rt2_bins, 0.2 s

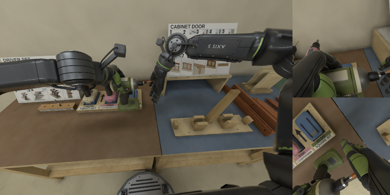R 448 -10 247, -14 88 -46, 16 -43 -89, 28, tips 55 104 75, 26 141 100, 4 153 102, -17 145 97, -40 123 85. L 457 52 268, 18 -43 -88, -97 -21 -10, 44, tips 2 -15 123, 20 -73 125, 4 -74 126, -13 -76 122, -27 -83 109. Base. Camera 105 -7 539, 70 -6 -71, -9 -100 0

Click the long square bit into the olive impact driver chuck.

0 125 127 127 128 128 128 180 128 128 128 128 128 128 128 128 128 128 128 128 128 128 128 128 128 128 128 128 128 178 128 128 128 128 128 128 128 128 128 128 128 128 128 128 128 128 128 128
